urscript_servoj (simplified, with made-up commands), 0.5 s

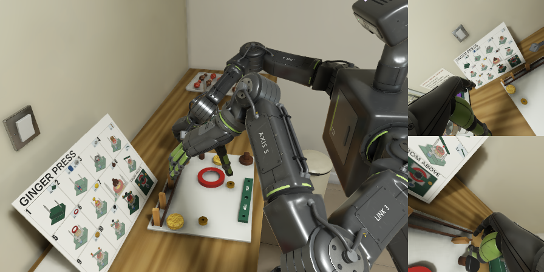R joints 97 29 -112 92 58 -87 88, 556 -205 103, -13 -27 -95, 90 -43 0, 11, tips 15 28 124, 15 65 125, 6 44 74, -10 40 66, -22 39 59. L joints 90 51 -58 121 71 -102 62, 449 196 307, 0 0 -100, -100 0 0, 96, tips 15 12 123, 21 -106 124, 4 -106 125, -13 -107 122, -28 -104 102. Torso joints 439. Base. Camera 385 726 736, 9 -84 -54, -99 -11 -1
right: servoj([1.6995, 0.5013, -1.9581, 1.6085, 1.0094, -1.5157, 1.5400])
right: rq_move(225)
right: set_thumb([0.015, 0.028, 0.124])
right: set_index([0.015, 0.065, 0.125])
right: set_middle([0.006, 0.044, 0.074])
right: set_ring([-0.010, 0.040, 0.066])
right: set_little([-0.022, 0.039, 0.059])
left: servoj([1.5674, 0.8919, -1.0204, 2.1156, 1.2413, -1.7825, 1.0789])
left: rq_move(0)
left: set_thumb([0.015, 0.012, 0.123])
left: set_index([0.021, -0.106, 0.124])
left: set_middle([0.004, -0.106, 0.125])
left: set_ring([-0.013, -0.107, 0.122])
left: set_little([-0.028, -0.104, 0.102])
set_torso([0.439])
set_base([0.000, 0.000, 0.0000])

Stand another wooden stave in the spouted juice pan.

right: servoj([1.6458, 0.4793, -1.9674, 1.5754, 0.9779, -1.4994, 1.5720])
right: rq_move(239)
right: set_thumb([0.015, 0.032, 0.123])
right: set_index([0.015, 0.061, 0.124])
right: set_little([-0.021, 0.039, 0.060])
set_base([0.000, 0.000, 0.0001])
